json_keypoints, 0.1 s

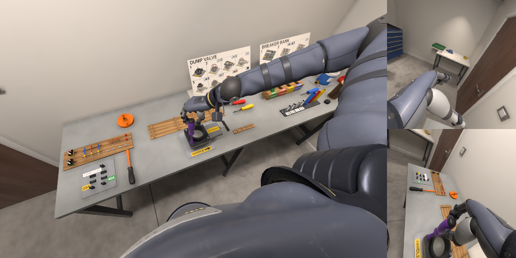R 438 -153 1126, 0 10 -99, 64 76 8, 20, tips 14 29 124, 23 65 125, 6 63 125, -11 43 56, -22 42 51. L 396 403 1464, 74 40 -54, 48 -88 0, 96, tips 15 12 123, 21 -106 124, 4 -106 125, -13 -107 122, -28 -104 102. Base. Head -22 57. Camera 113 -27 1614, 50 -20 -84, -38 -92 0
{"right": {"points": [437.0, -165.4, 1245.1, 424.6, -168.4, 1124.0, 450.6, -137.6, 1127.4], "thumb": [14.5, 28.9, 123.8], "index": [23.3, 65.5, 125.2], "middle": [6.0, 63.1, 125.0], "ring": [-10.5, 42.7, 56.4], "little": [-22.2, 41.6, 51.1]}, "left": {"points": [307.7, 354.8, 1528.5, 424.2, 352.3, 1463.8, 368.6, 454.2, 1463.8], "thumb": [15.1, 12.0, 123.1], "index": [21.1, -105.7, 124.2], "middle": [4.0, -106.2, 125.3], "ring": [-12.5, -106.9, 121.5], "little": [-28.1, -104.4, 102.2]}, "base": [0.0, 0.0, 0.000], "head": [-0.390, 1.000]}

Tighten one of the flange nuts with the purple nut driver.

{"right": {"points": [434.6, -166.1, 1239.0, 427.2, -162.6, 1118.5, 445.8, -145.1, 1120.7], "thumb": [18.6, 54.6, 114.8], "index": [20.5, 46.6, 118.2], "middle": [5.7, 54.9, 121.9], "ring": [-10.2, 42.6, 56.7], "little": [-21.8, 41.6, 51.0]}, "left": {"points": [309.6, 355.6, 1527.8, 426.0, 353.1, 1463.0, 370.4, 454.9, 1463.1]}, "head": [-0.388, 0.998]}
